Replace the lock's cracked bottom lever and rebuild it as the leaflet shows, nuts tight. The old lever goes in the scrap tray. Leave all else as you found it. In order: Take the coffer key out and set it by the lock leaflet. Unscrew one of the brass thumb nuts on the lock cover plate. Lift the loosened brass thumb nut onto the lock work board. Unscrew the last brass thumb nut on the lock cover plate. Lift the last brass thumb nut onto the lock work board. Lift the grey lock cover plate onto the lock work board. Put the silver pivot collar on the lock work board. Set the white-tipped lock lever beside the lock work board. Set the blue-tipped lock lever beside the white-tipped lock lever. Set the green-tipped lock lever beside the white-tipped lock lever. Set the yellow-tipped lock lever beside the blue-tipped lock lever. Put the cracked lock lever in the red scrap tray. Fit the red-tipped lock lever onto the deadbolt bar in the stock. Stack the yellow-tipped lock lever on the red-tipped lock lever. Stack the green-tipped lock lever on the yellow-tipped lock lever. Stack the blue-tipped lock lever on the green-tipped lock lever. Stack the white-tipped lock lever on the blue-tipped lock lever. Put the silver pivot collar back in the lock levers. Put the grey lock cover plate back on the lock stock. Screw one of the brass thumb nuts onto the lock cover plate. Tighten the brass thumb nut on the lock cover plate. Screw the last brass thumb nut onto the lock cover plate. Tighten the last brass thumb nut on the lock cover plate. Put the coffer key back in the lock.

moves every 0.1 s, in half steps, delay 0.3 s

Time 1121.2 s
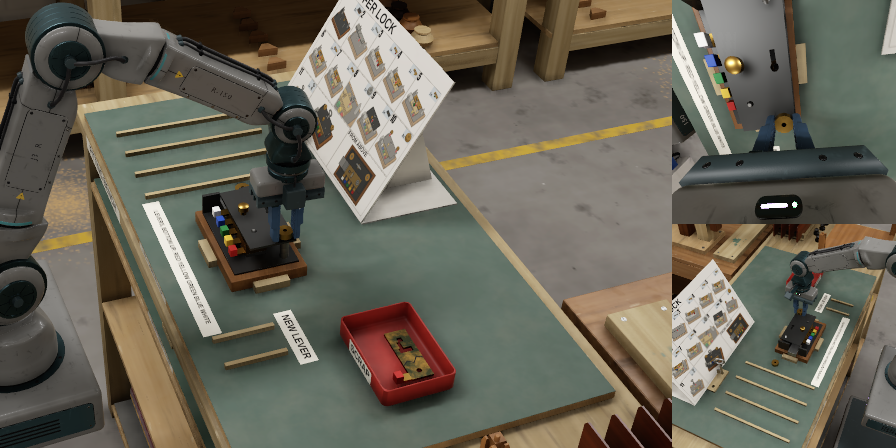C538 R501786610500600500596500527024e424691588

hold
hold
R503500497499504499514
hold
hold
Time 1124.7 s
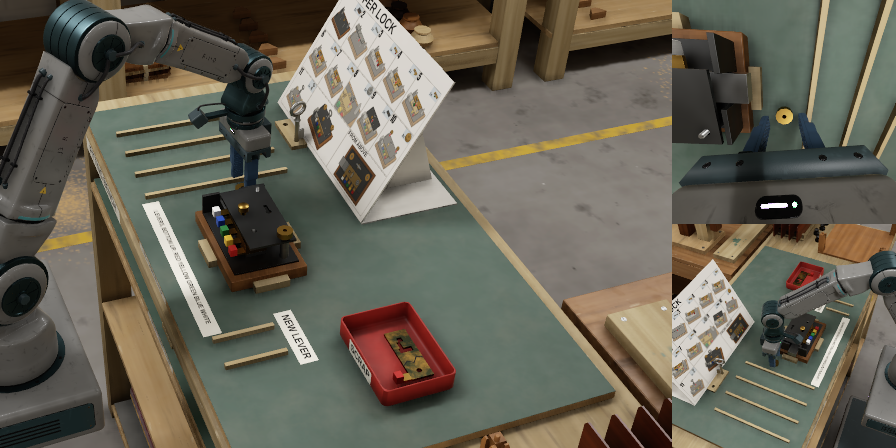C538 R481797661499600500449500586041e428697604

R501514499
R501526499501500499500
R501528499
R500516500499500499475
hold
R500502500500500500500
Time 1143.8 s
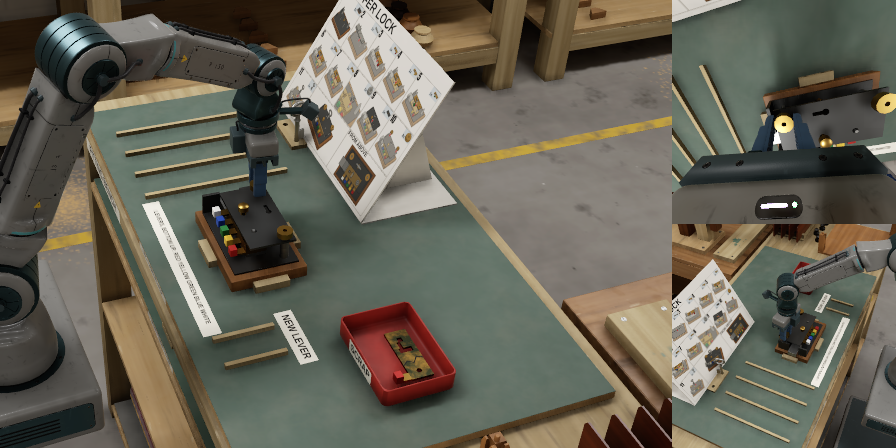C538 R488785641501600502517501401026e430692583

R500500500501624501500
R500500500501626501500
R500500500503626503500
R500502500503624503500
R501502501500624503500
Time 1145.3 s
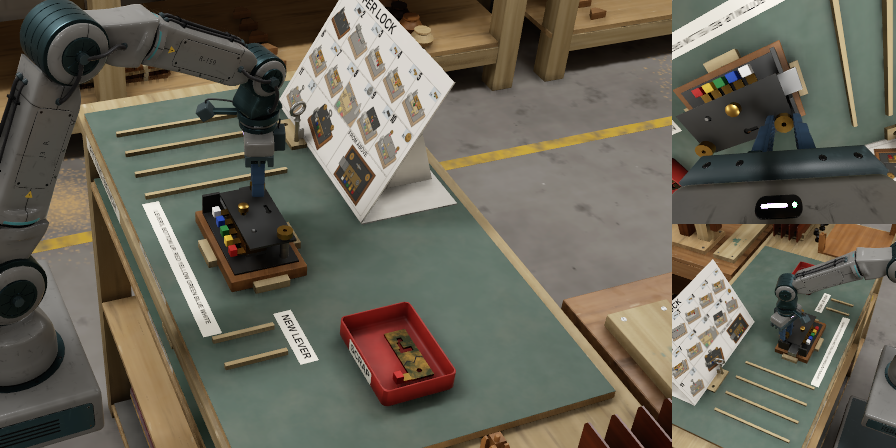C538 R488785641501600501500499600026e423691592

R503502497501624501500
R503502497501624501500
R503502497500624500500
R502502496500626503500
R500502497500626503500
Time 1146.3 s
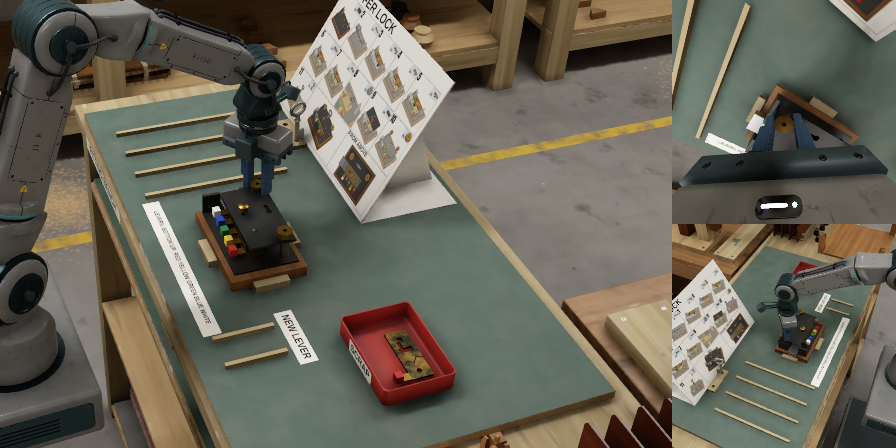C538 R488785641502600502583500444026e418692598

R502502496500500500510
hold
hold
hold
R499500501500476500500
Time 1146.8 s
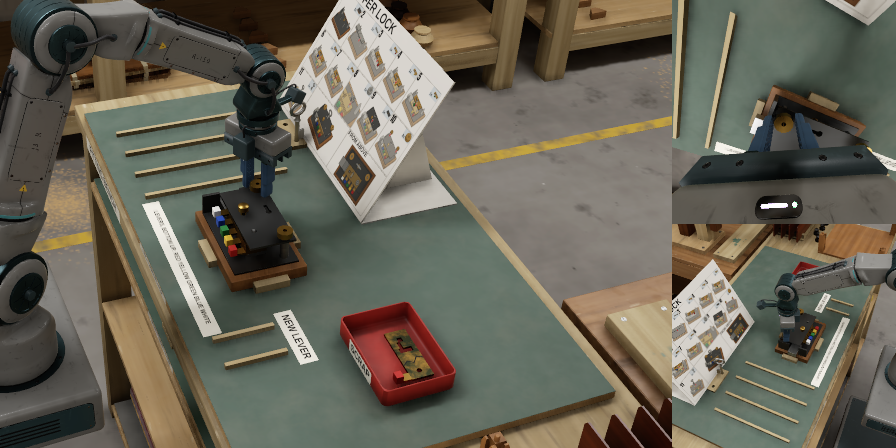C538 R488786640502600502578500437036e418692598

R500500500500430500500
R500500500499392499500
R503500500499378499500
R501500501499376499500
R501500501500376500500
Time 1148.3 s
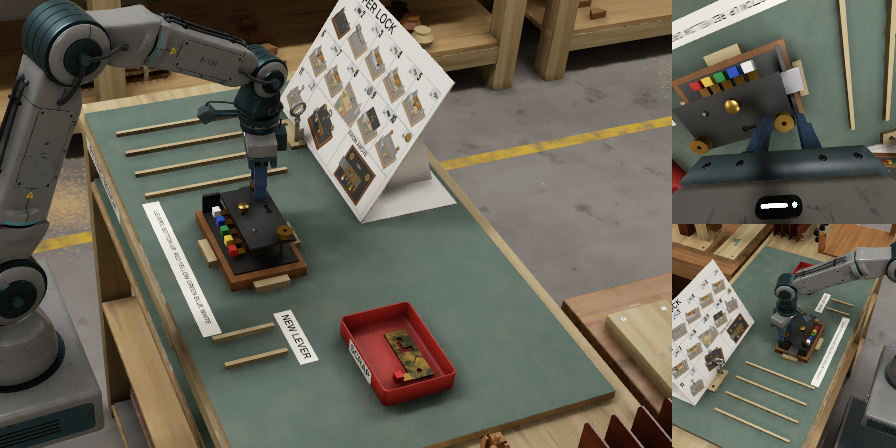C538 R489786641502600501472499596036e423691591

R499500499499376499500
R499500501499376499500
R500500500499376499500
R500500500501376499500
R499498499501376499500
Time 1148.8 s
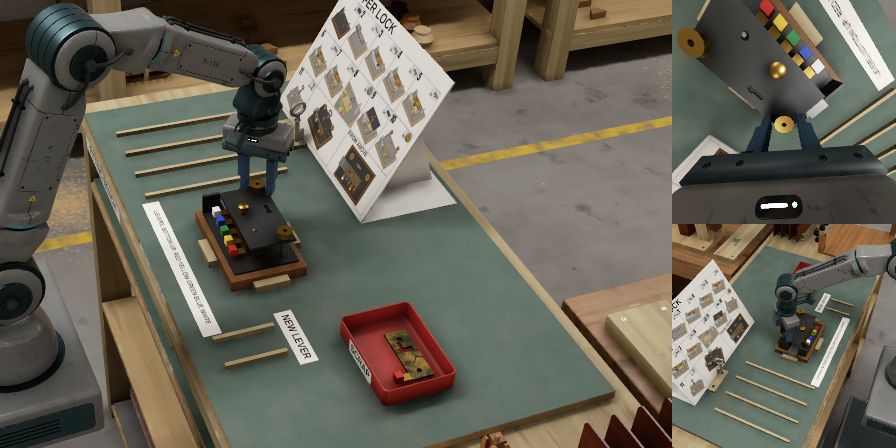C538 R488786641501600501402501519036e426692589

R499498499499376499500
R499500499499376499500
R501500499499374499500
R501500499500376497500
R501500499500376497500
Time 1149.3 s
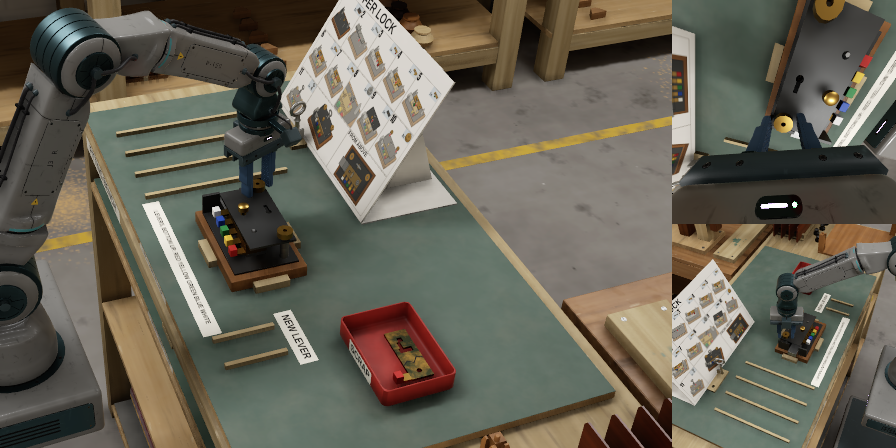C538 R488786641501600501439502421036e428692585

R499500499499398499500
R501500499500444500500
R500500500500482500480
hold
hold
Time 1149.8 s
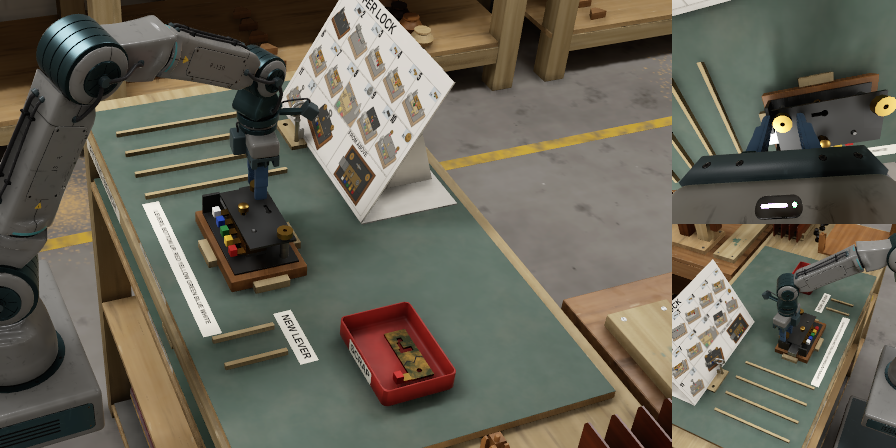C538 R488786640501600501534501406036e431692582

hold
R500500497500524500500
R500500497501570501500
R499500499501608501500
R499500499501624501500
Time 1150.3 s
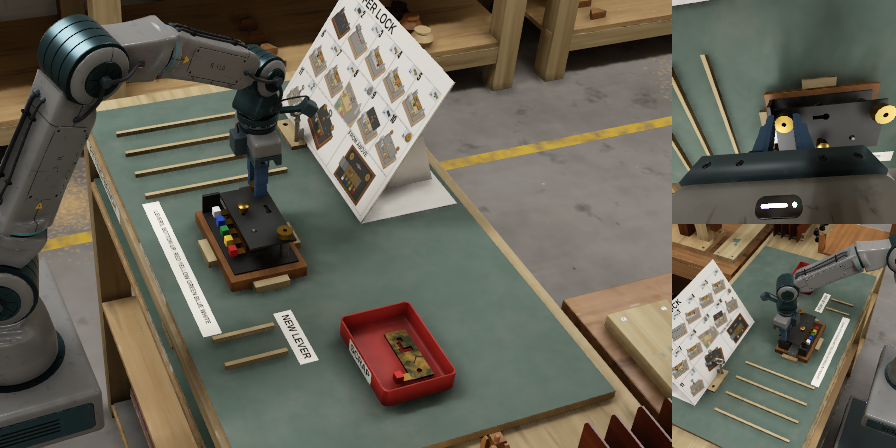C538 R488786641501600501536501407024e431692582

R499500499501626501500
R500500500503626503500
R500500500503628503500
R500500500503628503500
R500500500501626501500
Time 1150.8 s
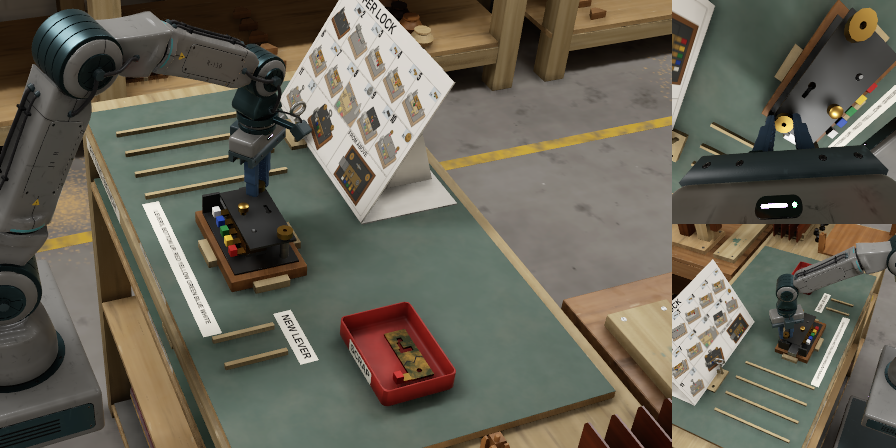C538 R488786641502600501436502423024e428692585

R500500500501624501500
R503500500501624501500
R503500500503624503500
R503500500503624503500
R503500500503624503500
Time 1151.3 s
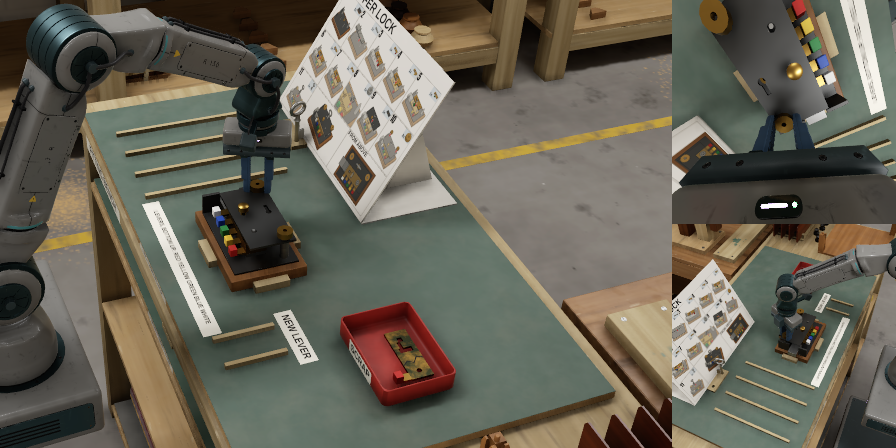C538 R488786641502600501401502514024e426691588

R503500500503624503500
R503500500503626503500
R504500499501626501500
R504500499501624501500
R504500499501624501500
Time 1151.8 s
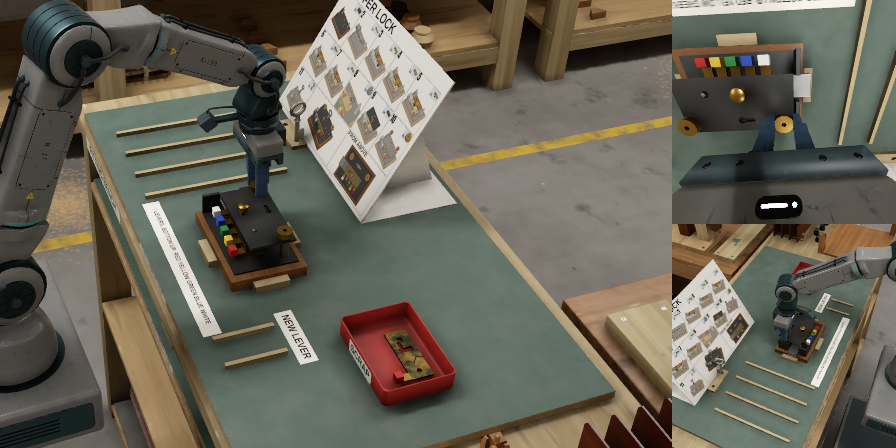C538 R488786641502600501467499595024e424691591

R503502497503624503500
R503502497501626501500
R503502497501626501500
R503502497501624501500
R503502497501624501500
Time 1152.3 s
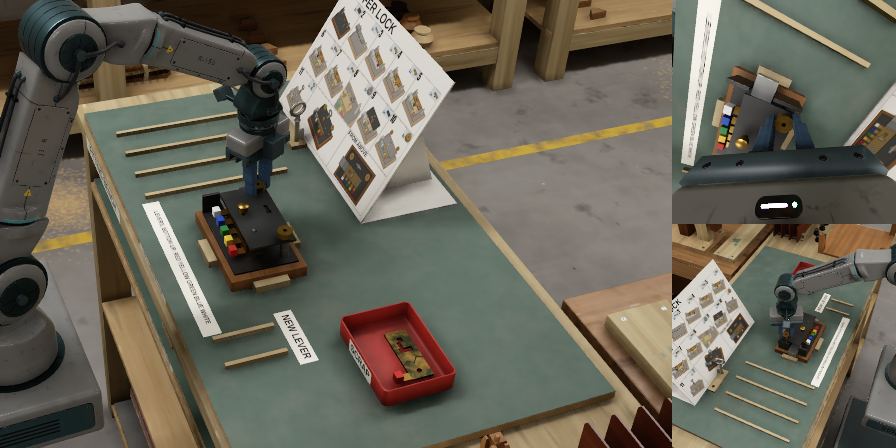C538 R488786641501600501570498571024e422692594

R502502496501624501500
R500502497500626503500
R500502497500604503500
R500502497500556503500
hold
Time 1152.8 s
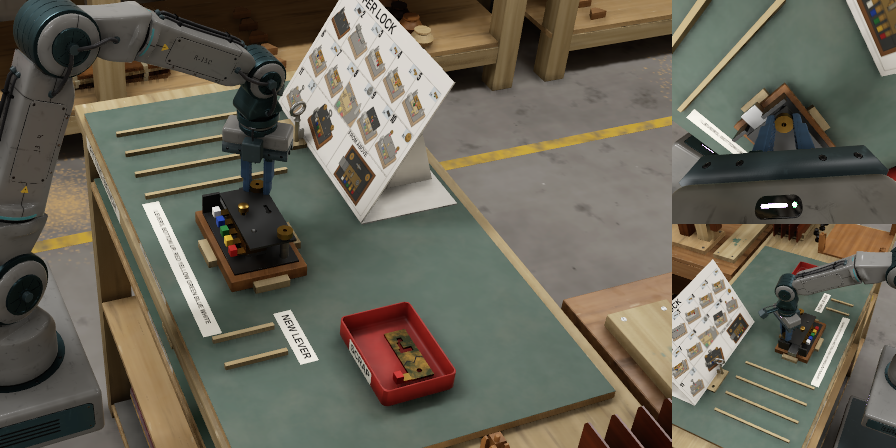C538 R488786641502600502595499469024e419692596

hold
R500500500500500500500
hold
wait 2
R501500499500500500511
hold
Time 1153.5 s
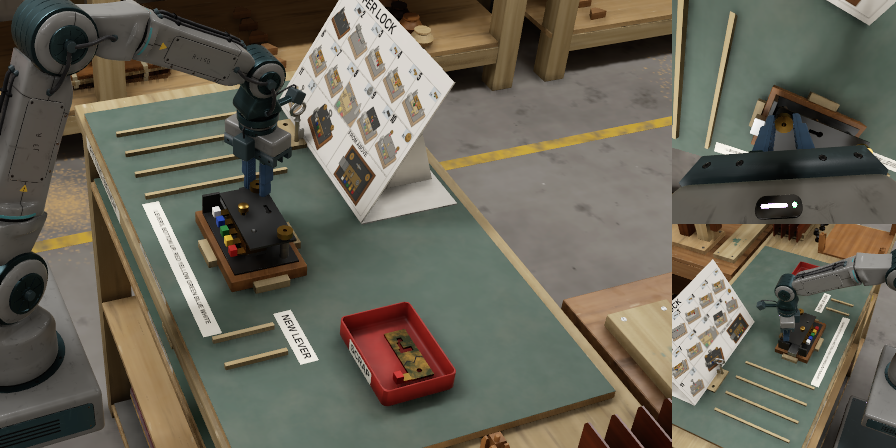C538 R488786641502600502578500437024e418692598

hold
hold
R500500500500498500500
R500500500500464500500
R500500497500418500500
R500500497499388499500
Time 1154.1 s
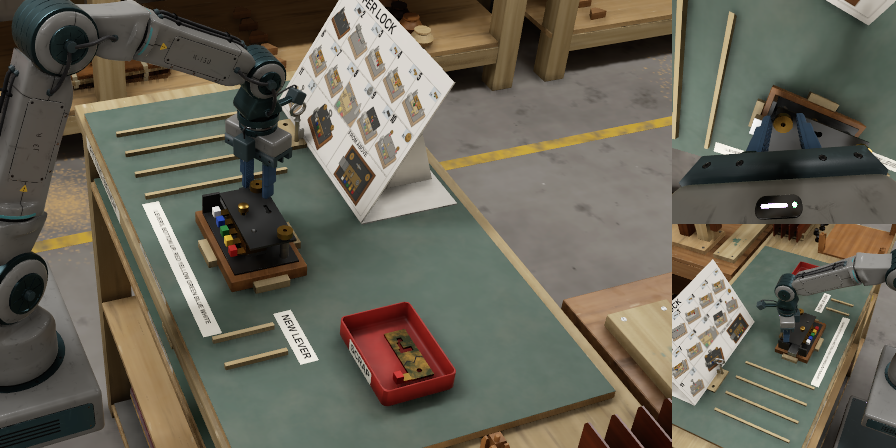C538 R488786641502600502578500437035e418692598

R501500499499378499500
R501500501499376499500
R503500500500378500500
R500500500500378500500
R500500500500378497500
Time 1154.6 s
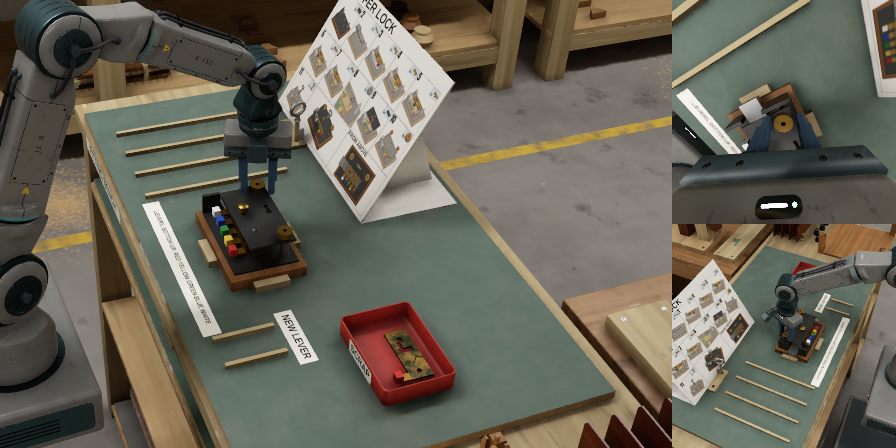C538 R488786641502600501599498513035e420692596

R500500500500378497500
R500500500499378499500
R501500501499378499500
R500500503499378499500
R499498501499376499500
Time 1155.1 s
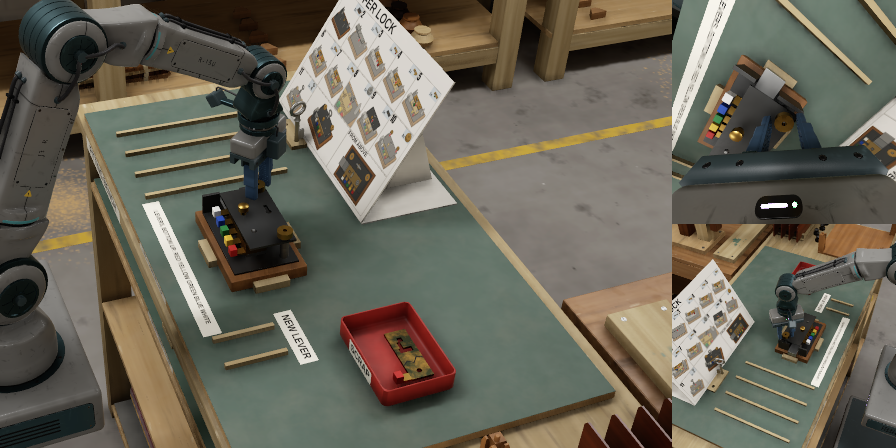C538 R488786641502600502535498594035e422691593

R499500501499376499500
R500500500500378500500
R499500499500378500500
R499500499499378499500
R497500500500378497500
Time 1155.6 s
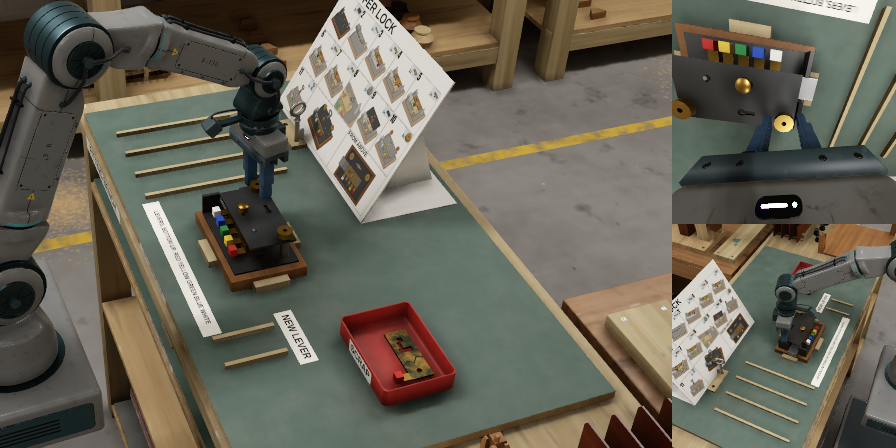C538 R488786641502600501432500574035e425692590

R499500499500378497500
R499500499499378499500
R500500500499378499500
R500500500499378499500
R500500497500378497500
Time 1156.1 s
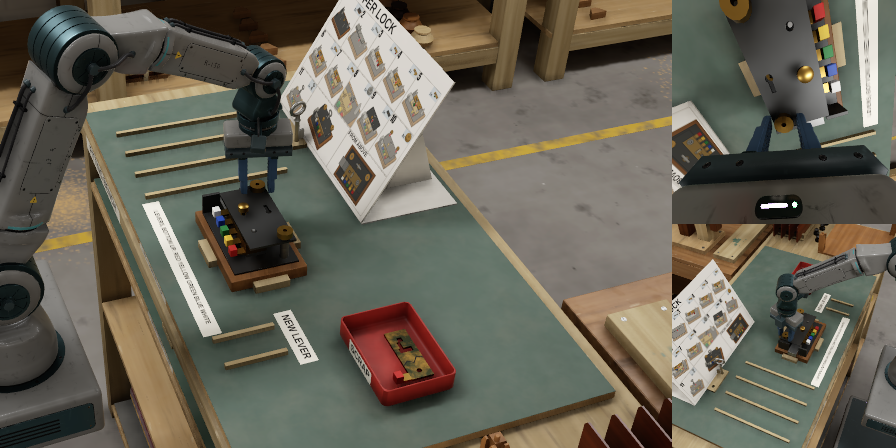C538 R488786641501600502407502464035e427692587

R500498497500378497500
R500498500500412500500
R500500500500458500481
hold
hold
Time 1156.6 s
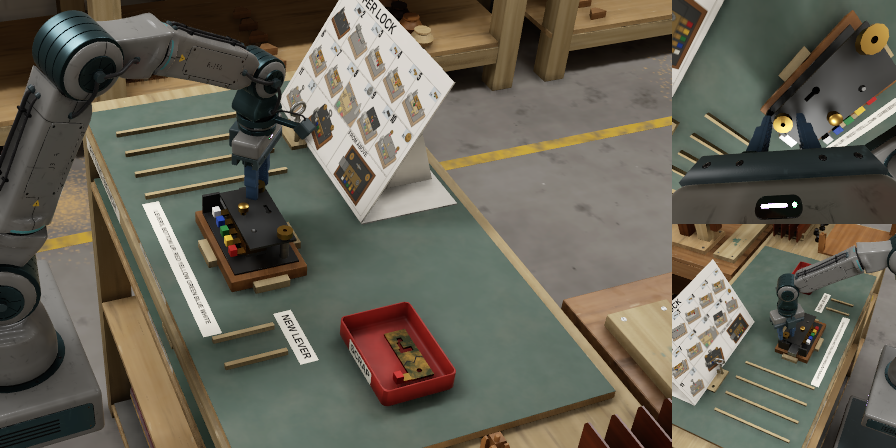C538 R488786641502600502476502403035e429692584

hold
R500500497500504500500
R500500497500536500500
R499500499500580500500
R500500500501612501500
R500500500501622501500
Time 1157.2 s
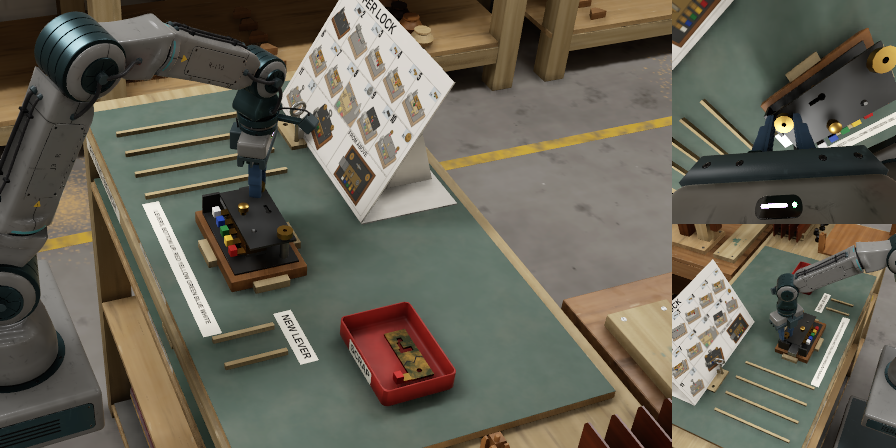C538 R488786641501600502483502401025e430692583

R500500500501622501500
R500500500500620503500
R500500500503620503500
R501502501503620503500
R501502501500620503500
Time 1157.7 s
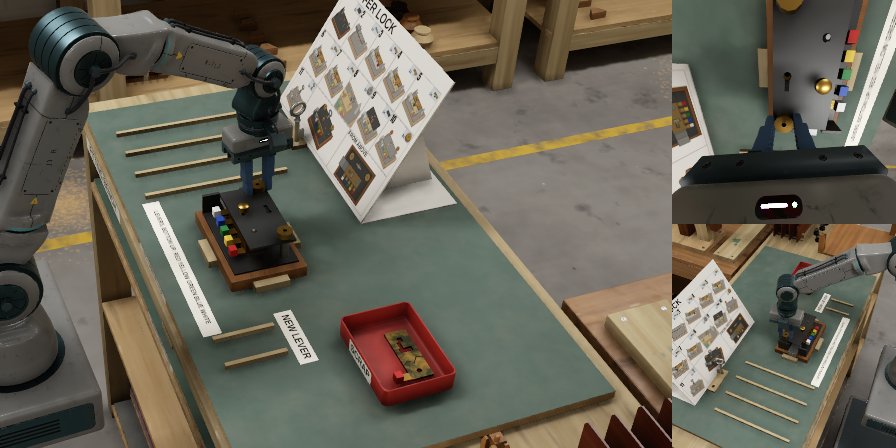C538 R488786641502600501409502459025e427692586

R503502500500620503500
R503502500501620501500
R503502500501620501500
R503502500503620503500
R503502500503620503500
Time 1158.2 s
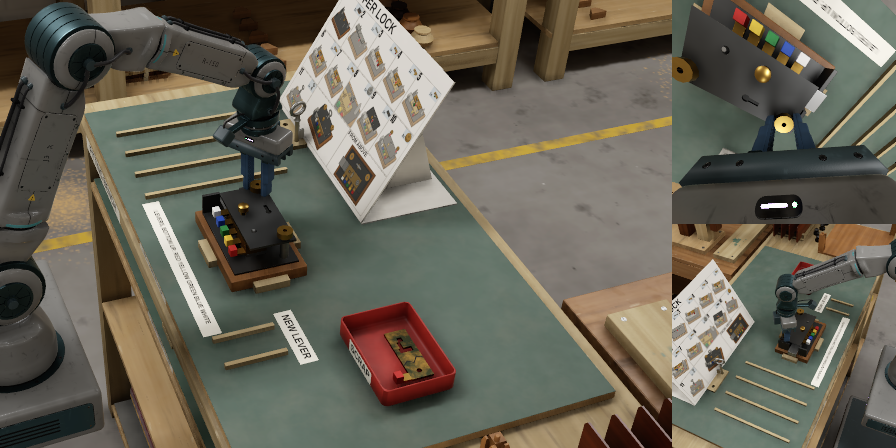C538 R488786641502600501420501560025e425692589

R504502499501620501500
R504502499501620501500
R504502499503614500500
R504502499503606500500
R503502497500594500500
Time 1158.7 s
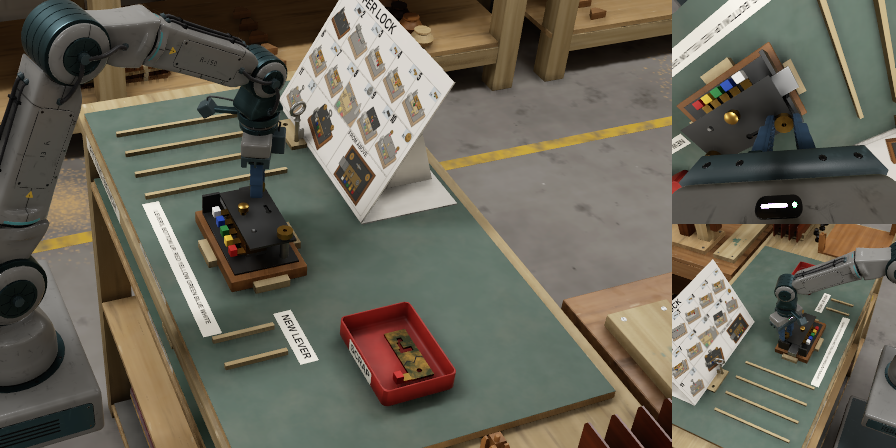C538 R488786641501600501514499599025e423692592

R503502497500582500500
R503502497500570500500
R503502497500558500500
R503502497500538500500
R503502497500518500500
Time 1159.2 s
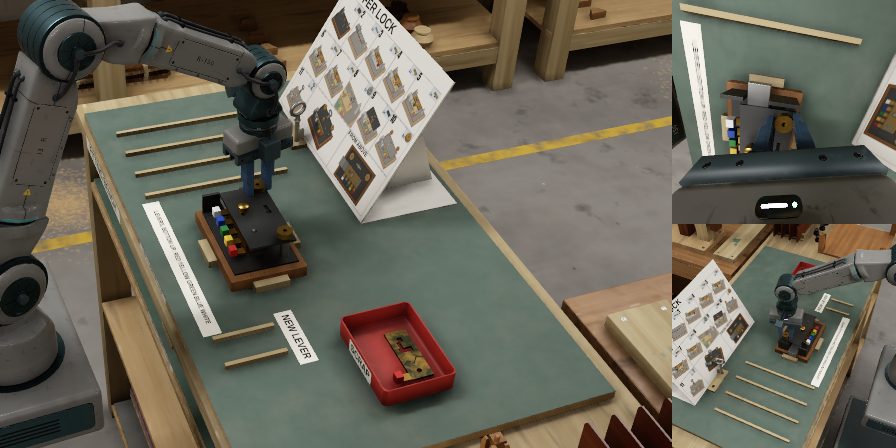C538 R488786641501600501583498555025e421692594

hold
hold
R503502497500502500512
hold
hold
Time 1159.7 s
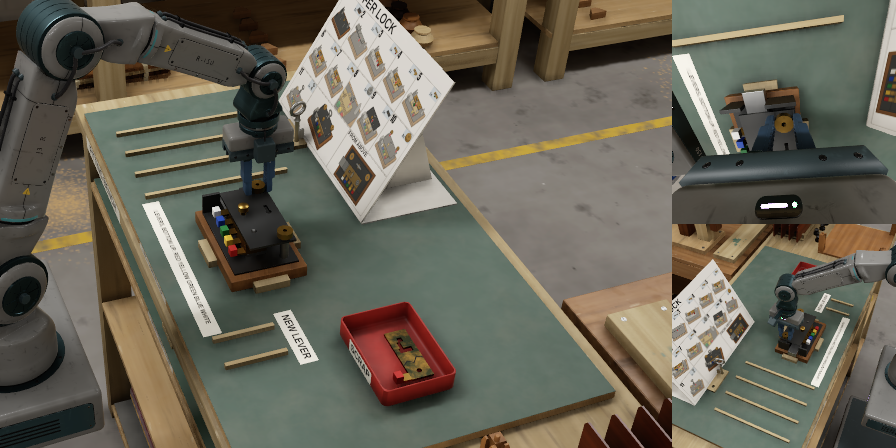C538 R488786641501600501593498536025e421692595

hold
R500496500
R500482500
R501464504
R503446516
R506444530500490500490
